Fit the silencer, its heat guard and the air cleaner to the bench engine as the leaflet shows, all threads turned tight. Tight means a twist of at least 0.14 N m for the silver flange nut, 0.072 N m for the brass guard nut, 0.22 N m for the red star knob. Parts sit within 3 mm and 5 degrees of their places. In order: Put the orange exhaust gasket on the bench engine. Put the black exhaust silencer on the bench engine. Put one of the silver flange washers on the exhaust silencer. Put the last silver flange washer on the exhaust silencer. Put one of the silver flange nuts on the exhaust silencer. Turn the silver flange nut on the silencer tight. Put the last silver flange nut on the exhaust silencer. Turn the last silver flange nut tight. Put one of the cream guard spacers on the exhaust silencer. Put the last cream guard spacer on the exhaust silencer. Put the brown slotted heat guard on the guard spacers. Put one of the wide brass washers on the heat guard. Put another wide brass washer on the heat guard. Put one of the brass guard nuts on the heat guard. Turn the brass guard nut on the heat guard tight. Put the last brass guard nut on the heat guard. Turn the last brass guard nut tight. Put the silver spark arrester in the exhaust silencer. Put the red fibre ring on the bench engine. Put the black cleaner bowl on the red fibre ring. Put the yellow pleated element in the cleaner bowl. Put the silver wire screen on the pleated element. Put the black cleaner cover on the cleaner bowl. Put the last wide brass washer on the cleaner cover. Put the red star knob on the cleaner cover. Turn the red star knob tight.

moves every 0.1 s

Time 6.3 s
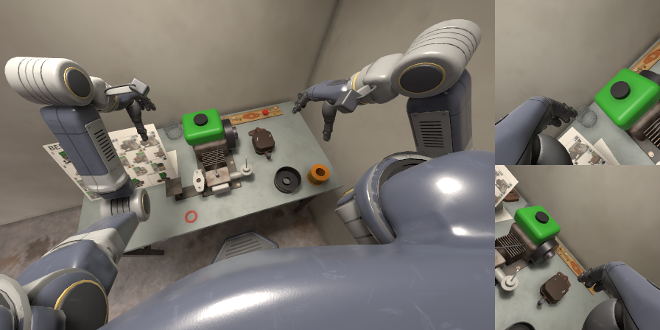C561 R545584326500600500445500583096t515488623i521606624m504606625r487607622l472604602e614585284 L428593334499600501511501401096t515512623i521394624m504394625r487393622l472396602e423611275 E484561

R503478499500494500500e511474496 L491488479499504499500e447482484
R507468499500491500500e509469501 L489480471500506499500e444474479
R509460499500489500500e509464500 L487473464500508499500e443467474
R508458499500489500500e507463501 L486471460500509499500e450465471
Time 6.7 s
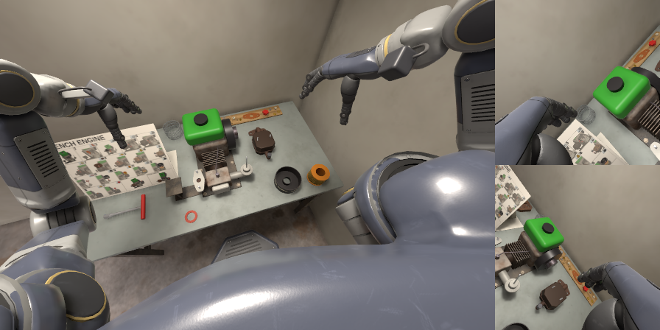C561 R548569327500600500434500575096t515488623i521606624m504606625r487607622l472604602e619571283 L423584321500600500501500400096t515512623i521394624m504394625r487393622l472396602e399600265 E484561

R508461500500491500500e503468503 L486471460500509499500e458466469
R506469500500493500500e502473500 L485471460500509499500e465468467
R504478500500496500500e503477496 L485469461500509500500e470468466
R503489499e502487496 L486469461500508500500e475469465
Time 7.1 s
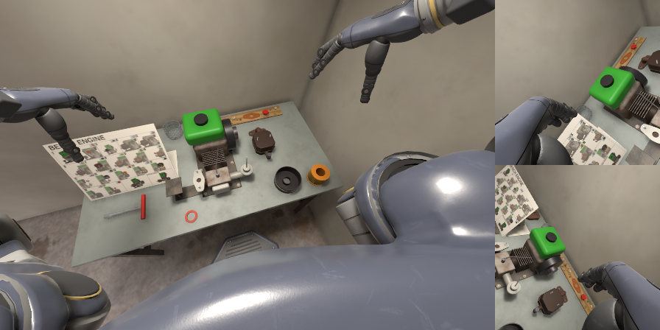C561 R551557327500600500427500569096t515488623i521606624m504606625r487607622l472604602e621559283 L417572304499600500488500401096t515512623i521394624m504394625r487393622l472396602e383586251 E484561

Re500496499 L486469461500507499500e479470461
R500500499500500500500 L486470462500507499500e483470457
R500500499 L487473465500506500500e488470457
L490478472500504500500e493475463
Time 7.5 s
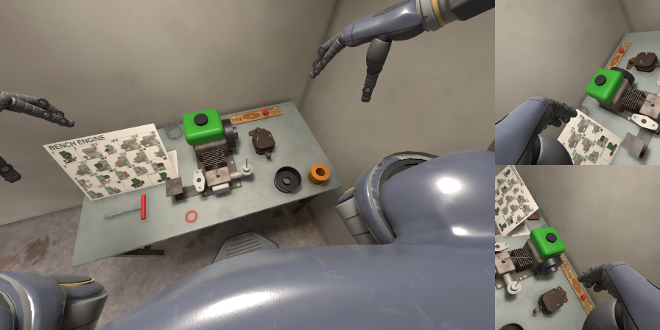C561 R551557327500600500427500569096t515488623i521606624m504606625r487607622l472604602e621558283 L411560289499600500479500402096t515512623i521394624m504394625r487393622l472396602e375573232 E484561

L493484480500503499500e497483473
L497492490e499492486
hold
hold
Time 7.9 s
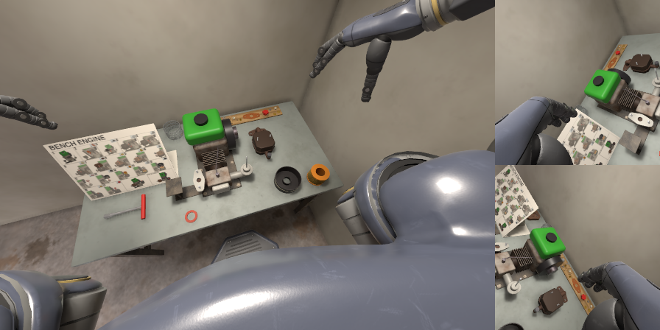C561 R551557327500600500427500569096t515488623i521606624m504606625r487607622l472604602e621558283 L410557285500600500477500403096t515512623i521394624m504394625r487393622l472396602e374568225 E484561

hold
hold
L500499498
R501499497 L500499497
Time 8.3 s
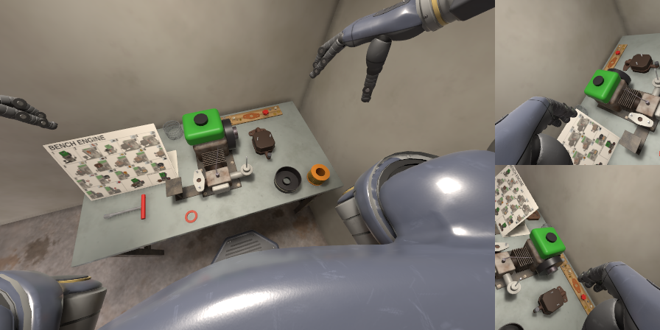C561 R551557327500600500427500569096t515488623i521606624m504606625r487607622l472604602e621558282 L410557285500600500477500403096t515512623i521394624m504394625r487393622l472396602e374568225 E484561

R501499497 L500499497
hold
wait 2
E510493
E535477
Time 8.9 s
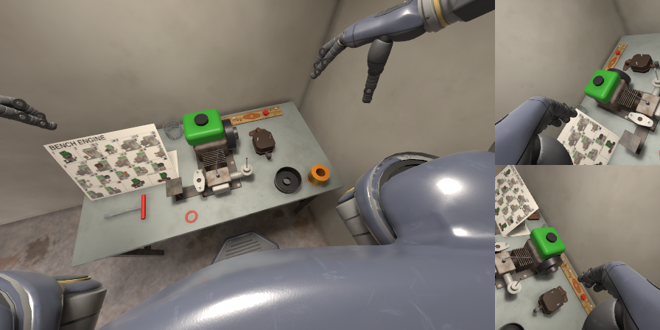C561 R551557327500600500427500569096t515488623i521606624m504606625r487607622l472604602e621558282 L410557285500600500477500403096t515512623i521394624m504394625r487393622l472396602e374568225 E484561

E562458
E577448
E570453
E544470
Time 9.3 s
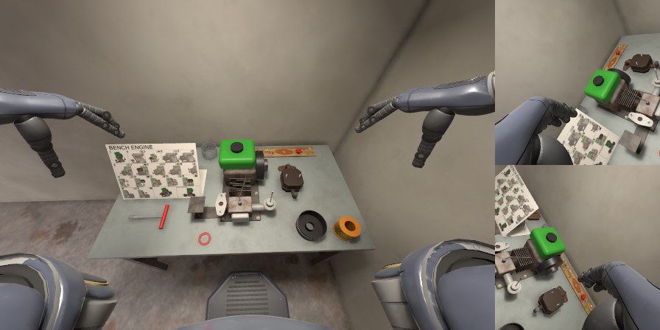C550 R576561306500600500450500587096t515488623i521606624m504606625r487607622l472604602e630562244 L429561307500600500450500413096t515512623i521394624m504394625r487393622l472396602e378572259 E500550

hold
hold
hold
hold
hold
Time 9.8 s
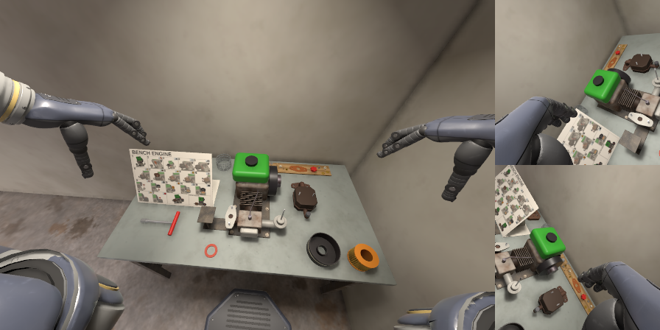C547 R582562300500600500457500590096t515488623i521606624m504606625r487607622l472604602e631563234 L435562311500600500444500417096t515512623i521394624m504394625r487393622l472396602e380573268 E505547

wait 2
Ri499500500m500490500r500497501
Ri497500500m500466493r500476499l501488505
Ri495500500m501445471r501442481l505457504
Ri495500500m502450457r502439455l507437481
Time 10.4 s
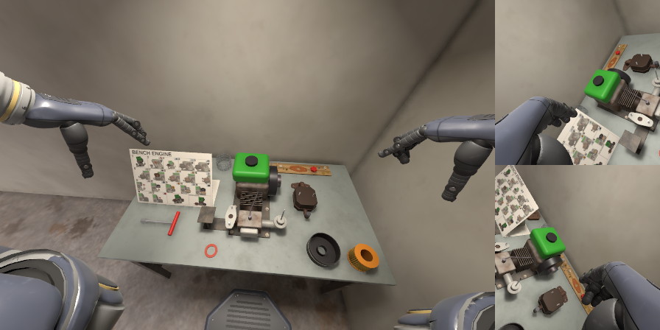C547 R582562300500600500457500590086t515488623i518605624m504572617r487579620l473589608e631563234 L435562311500600500444500417096t515512623i521394624m504394625r487393622l472396602e380573268 E505547

Rm502472461r502461450l505449456
Rm501491479l503476457
Rm501498492r501499488
Rm500500494l500501491
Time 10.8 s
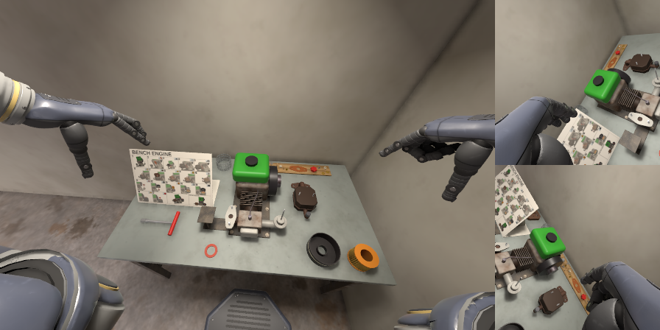C547 R582562300500600500457500590072t515488623i515605624m506543578r490540571l479538563e631563234 L435562311500600500444500417096t515512623i521394624m504394625r487393622l472396602e380573268 E505547

Rr501500498
Rr500500498l500501497
Rr500501496 B502499501
B509495507
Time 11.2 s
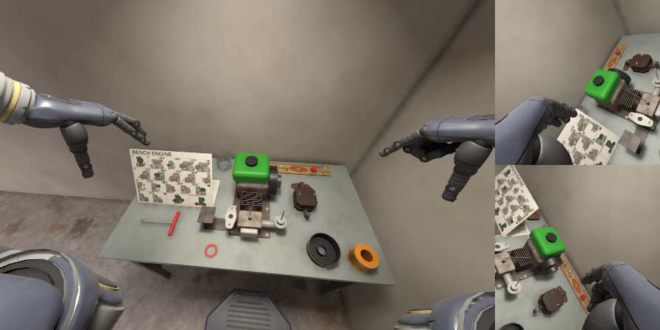C547 R582562300500600500457500590072t515488623i515605624m506544574r490540567l478539560e631563234 L435562311500600500444500417096t515512623i521394624m504394625r487393622l472396602e380573268 E505547

Rr500500498 B520488515
B532482523
B541477529
B548474534
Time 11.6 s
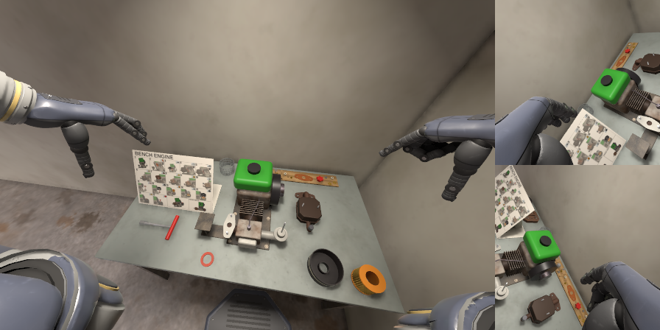C547 R582562301500600501457500590072t515488623i515605624m506544574r490540566l478539559e630563231 L435562312500600500444500417096t515512623i521394624m504394625r487393622l472396602e380573268 E505547

B552472538
B553472539
B551473537
B546475533
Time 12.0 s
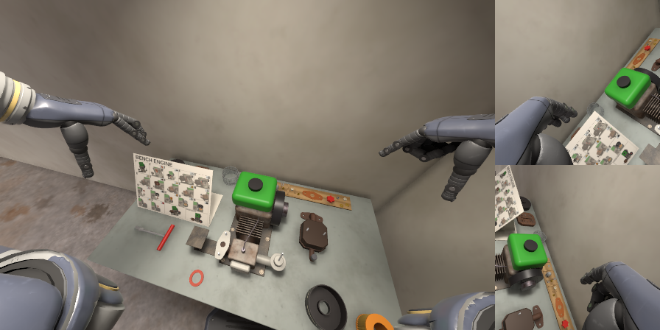C547 R582562300500600500457500590072t515488623i515605624m506544574r490540566l478539559e629563229 L434562311500600500444500417096t515512623i521394624m504394625r487393622l472396602e379573266 E505547

B538479528
B528484521
B517490513
B507496505
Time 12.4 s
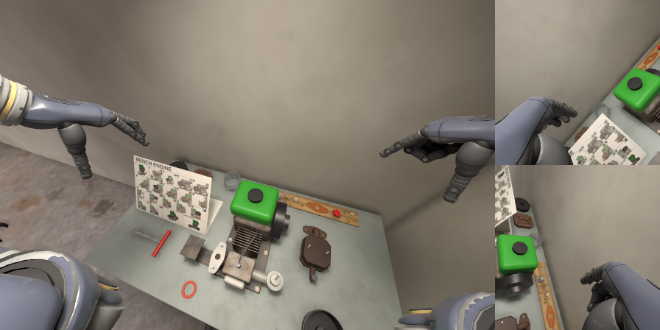C547 R581562299500600500457500590072t515488623i515605624m506544574r490540566l478539559e630563231 L434562310500600500444500417096t515512623i521394624m504394625r487393622l472396602e379573265 E505547

hold
hold
hold
hold
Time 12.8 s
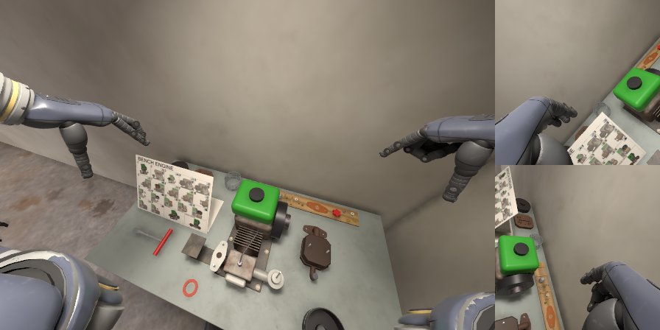C547 R582562300500600500457500590072t515488623i515605624m506544574r490540566l478539559e632563235 L435562311500600500444500417096t515512623i521394624m504394625r487393622l472396602e381573268 E505547

hold
hold
hold
L499499496
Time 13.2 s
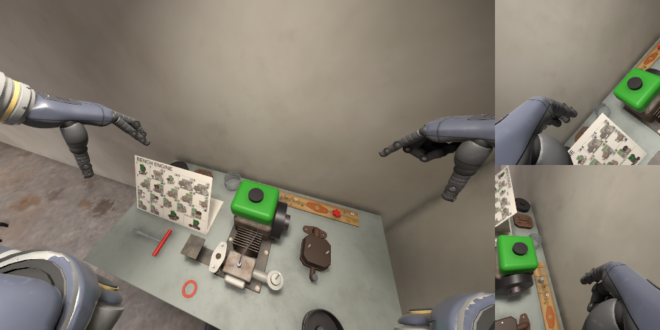C547 R582562300500600500457500590072t515488623i515605624m506544574r490540566l478539559e631563234 L435562311500600500444500417096t515512623i521394624m504394625r487393622l472396602e380573267 E505547

hold
hold
hold
hold
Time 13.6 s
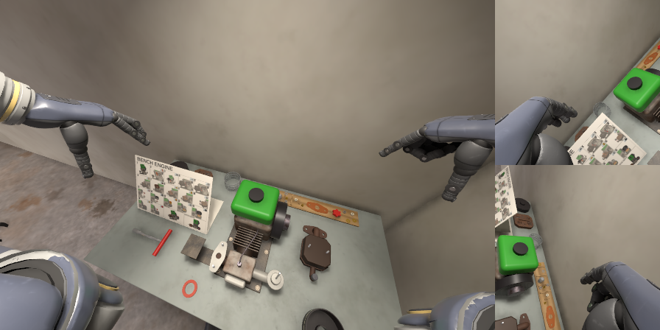C547 R582562300500600500457500590072t515488623i515605624m506544574r490540566l478539559e631563234 L435562311500600500444500417096t515512623i521394624m504394625r487393622l472396602e380573268 E505547

R500502499 L500502499
R500508498e500508501 L500508499e500508500
R500515498e500515501 L500515498e500515501
R500520499e500520501 L500520499e500521501
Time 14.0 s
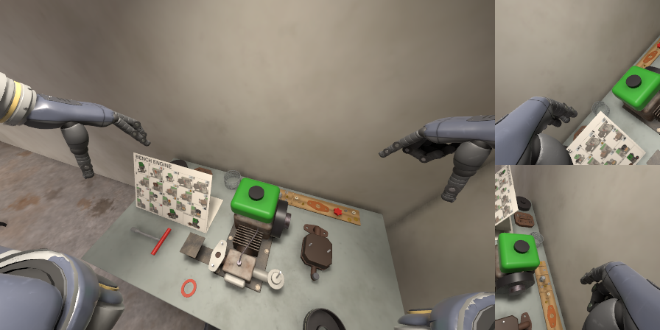C547 R582562300500600500457500590072t515488623i515605624m506544574r490540566l478539559e631562234 L435562311500600500444500417096t515512623i521394624m504394625r487393622l472396602e380572268 E505547

R500524499e500524500 L500524499e501525500
R500523499e500522500 L500523499e501523499
R500518499e500518500 L499518499e500518499
R499517498e500517500 L499517498e500517500
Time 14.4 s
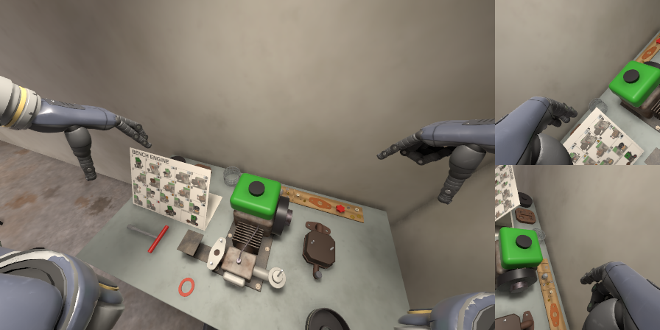C547 R582564300500600500457500590072t515488623i515605624m506544574r490540566l478539559e631565233 L435564311500600500444500417096t515512623i521394624m504394625r487393622l472396602e380575267 E505547

R499518498e500519500 L500519498e500519501
R500519499e500520501 L500519499e500520501
R500519499e500520501 L500518499e500519501
R500520499e500520500 L500519499e500520500
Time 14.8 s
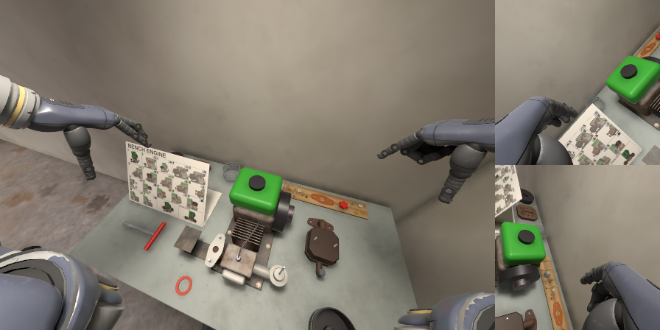C547 R582564300500600500457500590072t515488623i515605624m506544574r490540566l478539559e631564234 L435564311500600500444500417096t515512623i521394624m504394625r487393622l472396602e381575267 E505547

R500519499e500519500 L500519499e500519500
R500517498e500518501 L500518499e500518500
R500517498e500517501 L500517499e500518501
R500517499e500517501 L500517499e500517501
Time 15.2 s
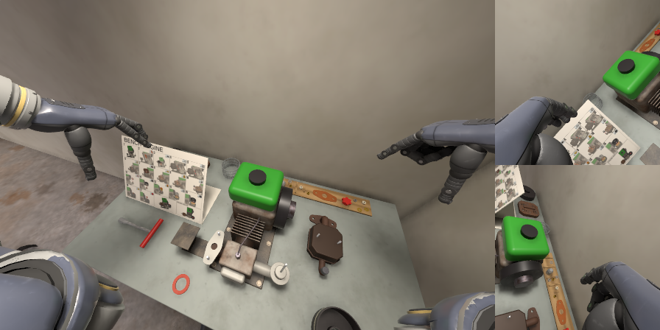C547 R582564300500600500457500590072t515488623i515605624m506544574r490540566l478539559e631563234 L435564311500600500444500417096t515512623i521394624m504394625r487393622l472396602e381574267 E505547

R500514499e500515502 L500514499e499514502
R500507499 L500507499
hold
hold
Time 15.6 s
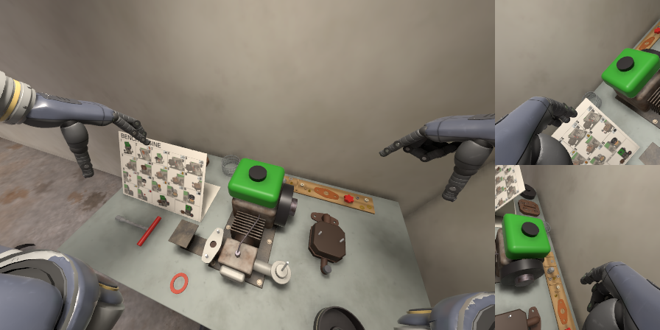C547 R582562300500600500457500590072t515488623i515605624m506544574r490540566l478539559e631563234 L435562311500600500444500417096t515512623i521394624m504394625r487393622l472396602e380573268 E505547

hold
hold
hold
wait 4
R509505506500502500500t500504501i500497501
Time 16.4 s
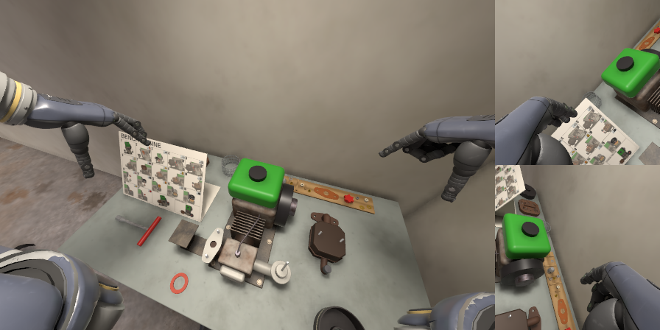C547 R582563301500600500457500590072t515488623i515605624m506544574r490540566l478539559e631563234 L435562311500600500444500417096t515512623i521394624m504394625r487393622l472396602e380573268 E505547

R520512513500503501500
R528519518500505502500t500503501i500497501 L500500499
R533526521499507501500
R534530521499508501500e498519496
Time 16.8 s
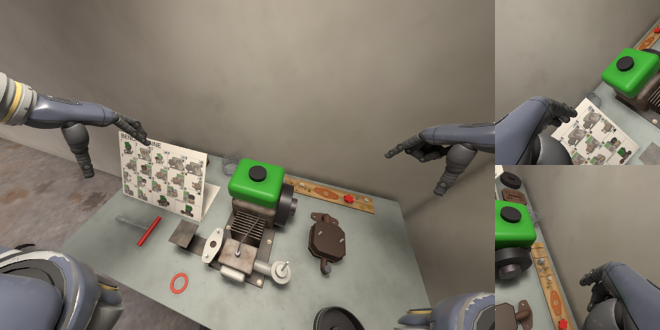C547 R595572310498600499465500594067t515491624i515602625m506544574r490540566l478539559e630571234 L435562311500600500444500417096t515512623i521394624m504394625r487393622l472396602e380573267 E505547

R532531521500509501500e497519496
R532532521500510501500e497519497
R532533521500510502500e496520500
R531534520500510502500e496519500
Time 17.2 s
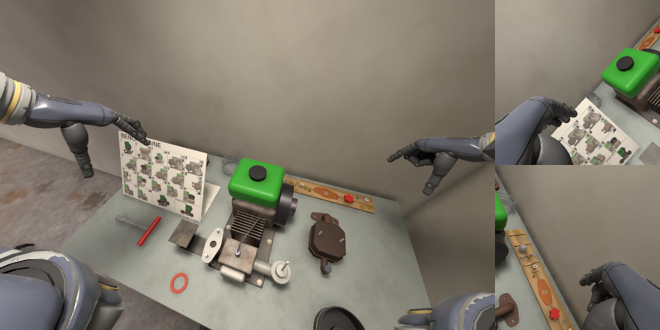C547 R609587319494600498479500598067t515491624i515602625m506544574r490540566l478539559e629579233 L435562311500600500444500417096t515512623i521394624m504394625r487393622l472396602e380573268 E505547

R530535519500510501500e496517501
R529536519500511502500e495518502
R528536519501511502500e494519503
R527537518501511502500e494517504
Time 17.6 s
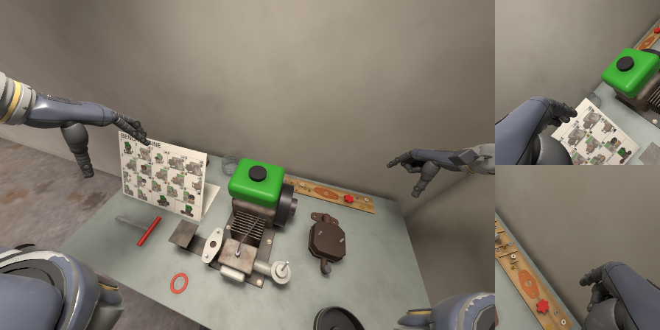C547 R622603328490600499495500600067t515491624i515602625m506544574r490540566l478539559e627587234 L435562311500600500444500417096t515512623i521394624m504394625r487393622l472396602e380573268 E505547

R526539517500511502500e494517505
R525540516500511502500e494517506
R524541515501511502500e493517506
R523542514501511501500e492517506
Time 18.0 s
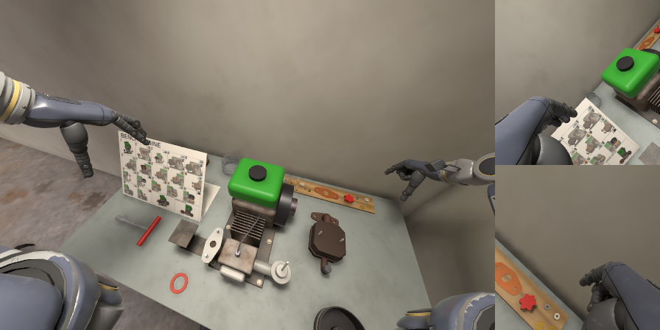C547 R632619335487599501510501600067t515491624i515602625m506544574r490540566l478539559e624594236 L435562311500600500444500417096t515512623i521394624m504394625r487393622l472396602e380573267 E505547

R521543513501510501500e492516507
R518544512501509502500e491517508
R515545510501509501500e490517508
R511546507501508501500e489517506
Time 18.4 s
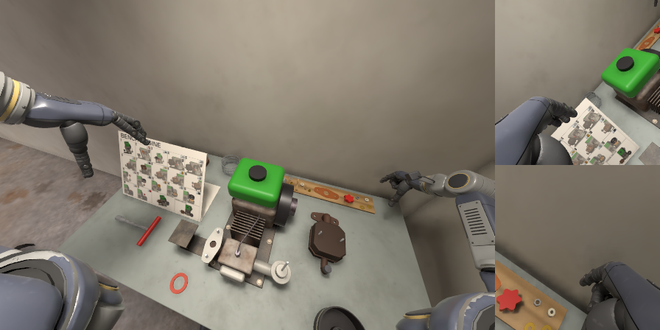C547 R640642341485599503525501597067t515491624i515602625m506544574r490540566l478539559e620601240 L435562311500600500444500417096t515512623i521394624m504394625r487393622l472396602e380573267 E505547

R509544505501507501500e489516506
R505536503501506501500e491513505
R502527501501504500500
R501514499
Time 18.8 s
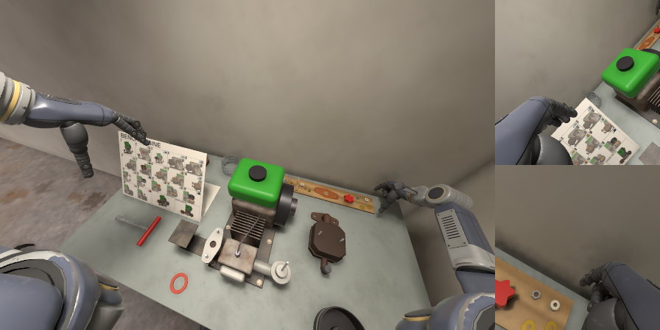C547 R643657342484599505532500595067t515491624i515602625m506544574r490540566l478539559e616607242 L435562311500600500444500417096t515512623i521394624m504394625r487393622l472396602e380573267 E505547

hold
R500499499
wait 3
R500499500
R500498501
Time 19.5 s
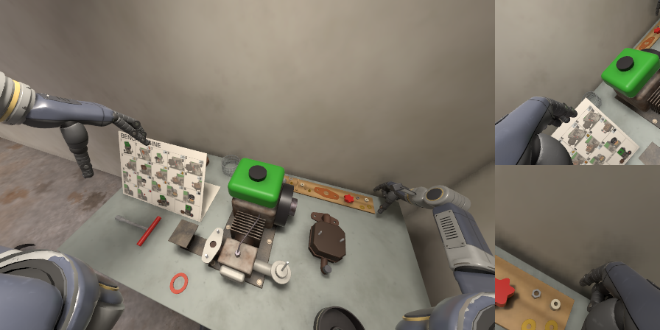C547 R643658342484599506532500595067t515491624i515602625m506544574r490540566l478539559e616608242 L435562311500600500444500417096t515512623i521394624m504394625r487393622l472396602e380573267 E505547

hold
R499499500
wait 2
R498507498
R498516498500500501500
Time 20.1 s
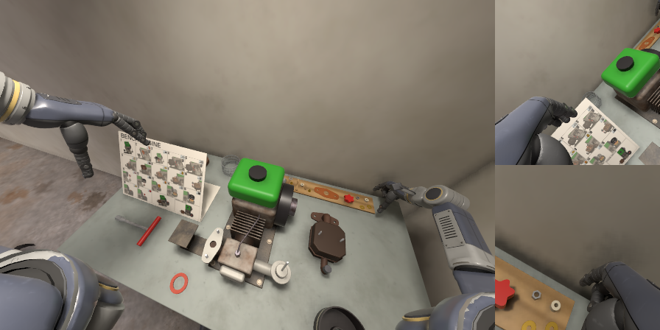C547 R642658343484599506532500595067t515491624i515602625m506544574r490540566l478539559e615608242 L435562311500600500444500417096t515512623i521394624m504394625r487393622l472396602e380573267 E505547

R498519499
R499517499
R500513499
R499510499
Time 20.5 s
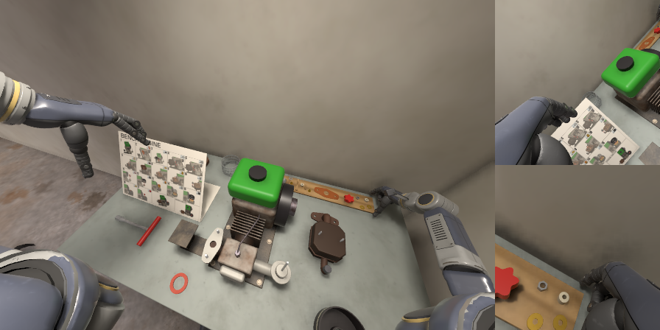C547 R642666342483598505532500595067t515491624i515602625m506544574r490540566l478539559e613611243 L435562311500600500444500417096t515512623i521394624m504394625r487393622l472396602e380573267 E505547

R499505499
hold
R500500499
Rt500504500i500494500
Rt500512500i500493500
